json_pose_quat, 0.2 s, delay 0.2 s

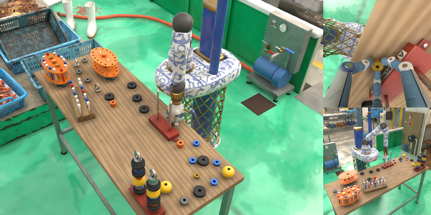R 253 218 18, 3 0 -100, 100 1 3, 22, tips 0 -18 146, 18 9 146, -16 10 146. Base. Camera 1091 1262 1326, -43 -61 -67, -82 58 1
{"arm": {"position": [0.253, 0.218, 0.018], "rotation": [0.010, 0.705, 0.709, 0.008], "gripper": 0.022, "thumb": [0.000, -0.018, 0.146], "index": [0.018, 0.009, 0.146], "middle": [-0.016, 0.010, 0.146]}, "base": [0.000, 0.000, 0.000]}

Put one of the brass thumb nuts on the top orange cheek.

{"arm": {"position": [0.252, 0.218, 0.039], "gripper": 0.007, "thumb": [0.000, -0.008, 0.142], "index": [0.004, 0.002, 0.140], "middle": [-0.004, 0.002, 0.139]}}
